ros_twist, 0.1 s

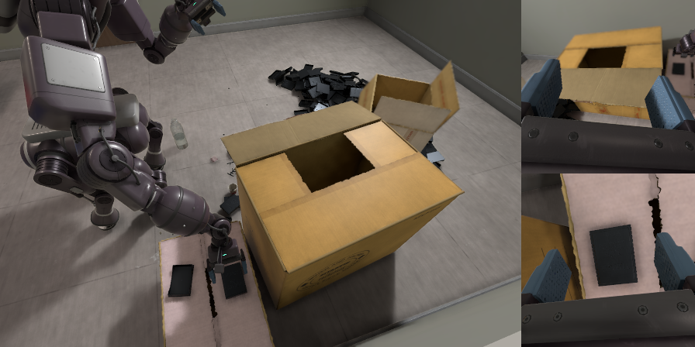R 465 -748 407, 1 -58 -81, -100 0 -1, 94. L 606 -8 891, 38 -92 -8, -86 -32 -40, 94. Camera 493 -1018 1254, 18 59 -79, 96 -29 0

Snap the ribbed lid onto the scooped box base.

right_twist: {linear: {x: -0.015, y: -0.001, z: -0.091}, angular: {x: 0.01, y: 0.03, z: 0.00}}
right_gripper: {position: 0.094}
left_twist: {linear: {x: -0.001, y: -0.004, z: -0.098}, angular: {x: 0.02, y: 0.04, z: 0.00}}
left_gripper: {position: 0.094}
